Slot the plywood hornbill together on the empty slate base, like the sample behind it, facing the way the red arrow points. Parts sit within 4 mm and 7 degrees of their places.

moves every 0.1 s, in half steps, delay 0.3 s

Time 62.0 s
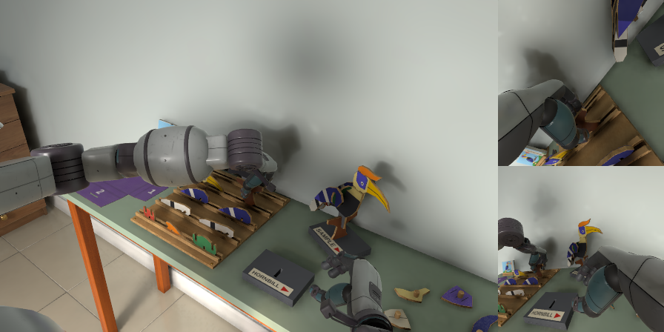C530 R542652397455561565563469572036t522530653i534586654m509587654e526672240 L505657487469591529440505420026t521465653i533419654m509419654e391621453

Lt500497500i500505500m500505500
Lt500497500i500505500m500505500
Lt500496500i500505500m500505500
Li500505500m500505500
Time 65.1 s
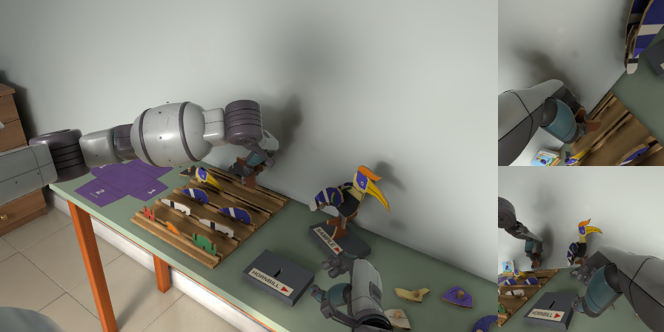C530 R543652397455561565563469572036t522530653i534586654m509587654e526672240 L505639485470591530436505423001t522454652i533432654m510433654e392613455

L497490428500538500500e461496506
L495490429500538500500e467498504
L497492428498538501500e471502502
L497492428500538500500e472500501
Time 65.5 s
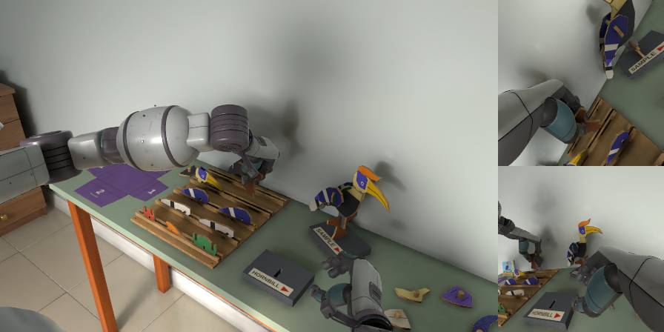C530 R543652397455561565563469572036t522530653i534586654m509587654e526672240 L505638473478590537420505440001t522454652i533432654m510433654e385614456

L499492432499538498500e477500501
L501498435497538499500e475502502
L504504443498538501500
L510508449500538500500
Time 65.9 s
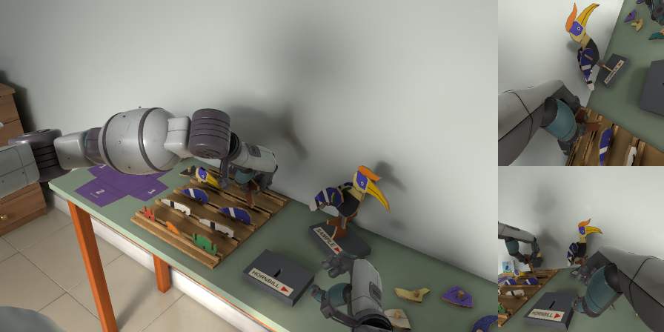C530 R543652397455561565563469572036t522530653i534586654m509587654e526672240 L505636458489590542407506464001t522454652i533432654m510433654e379614457

L515512453500538500500
L515514457500538500500
L517516460497538499500i499508497m498509495
L517516460497538499500
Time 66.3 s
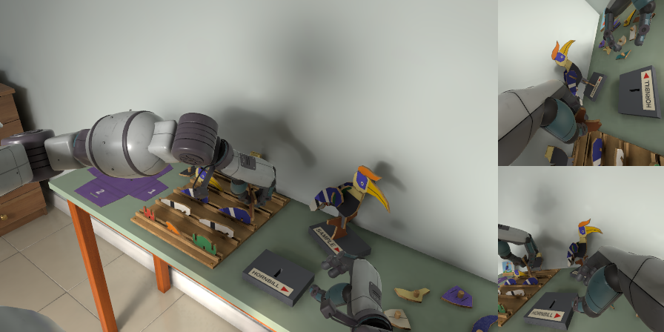C530 R542652397455561565563469572036t522530653i534586654m509587654e526672240 L506636445501590544401505492001t522454652i533432654m510433654e375614457

L517516460500538500500e496498500
L516516461500538500500
L517516460499538498500
L517516460499538498500
